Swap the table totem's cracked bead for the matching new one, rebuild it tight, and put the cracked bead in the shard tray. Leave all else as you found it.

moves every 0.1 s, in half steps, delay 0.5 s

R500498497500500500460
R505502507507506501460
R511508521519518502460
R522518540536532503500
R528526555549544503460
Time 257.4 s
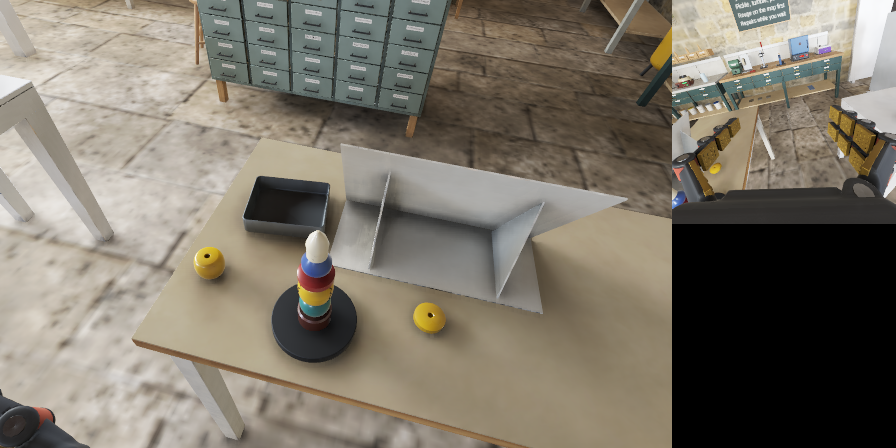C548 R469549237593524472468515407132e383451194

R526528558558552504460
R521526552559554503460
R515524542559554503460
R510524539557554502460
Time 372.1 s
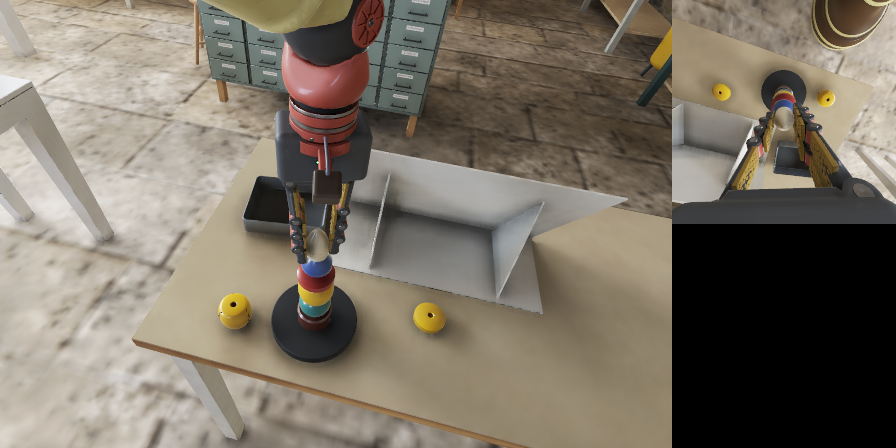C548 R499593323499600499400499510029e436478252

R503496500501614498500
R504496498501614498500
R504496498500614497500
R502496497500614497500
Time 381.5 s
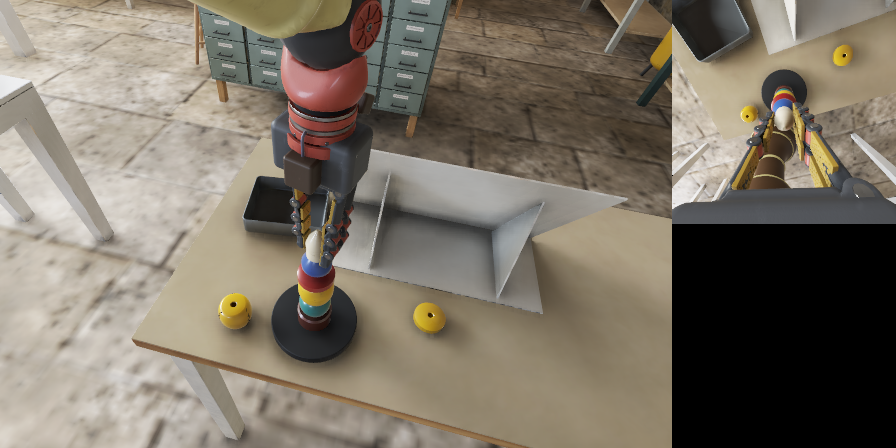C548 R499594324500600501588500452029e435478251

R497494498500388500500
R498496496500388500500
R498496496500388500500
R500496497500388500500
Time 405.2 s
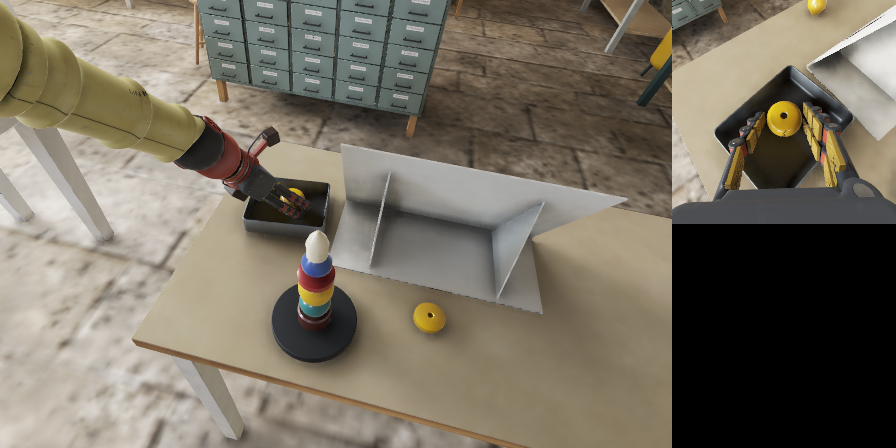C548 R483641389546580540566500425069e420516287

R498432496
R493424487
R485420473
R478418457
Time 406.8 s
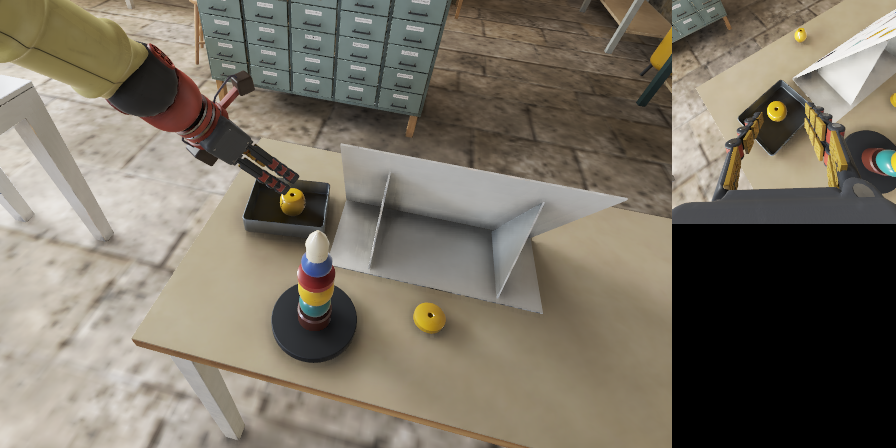C548 R477610377546579540566500425069e414488272

hold
hold
R498496496
hold
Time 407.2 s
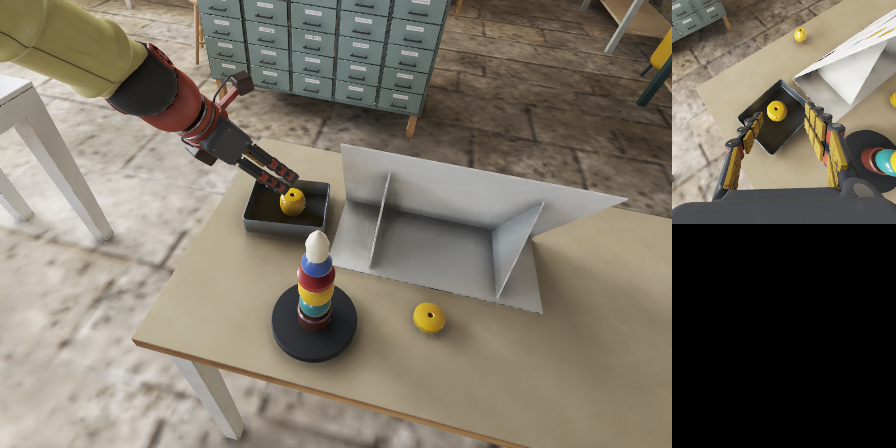C548 R477610377546580540566500425069e414487272

hold
hold
hold
hold
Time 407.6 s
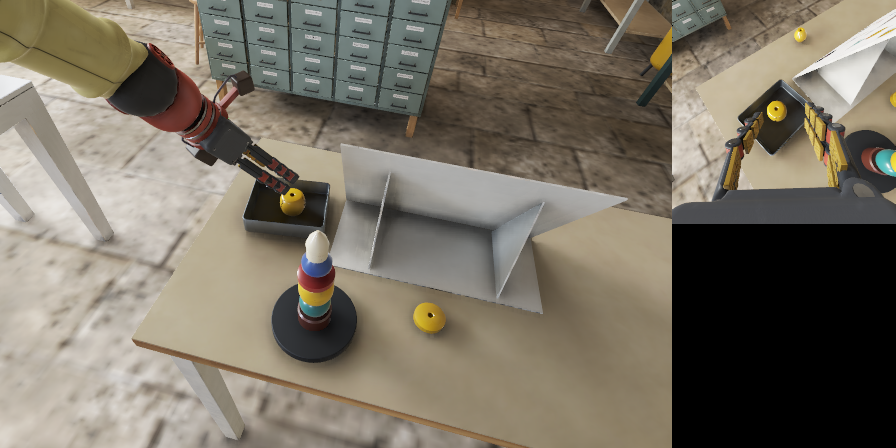C548 R477610377546580540566500425069e414487272

hold
hold
hold
hold
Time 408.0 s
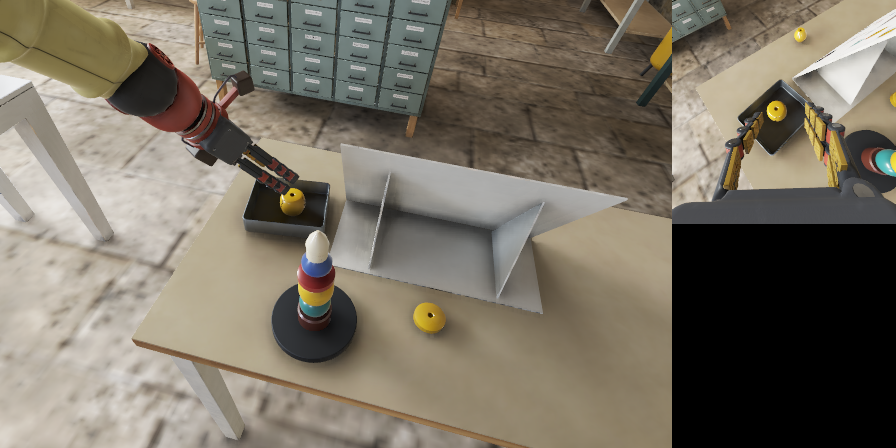C548 R477610377546580540566500425069e414487272

done
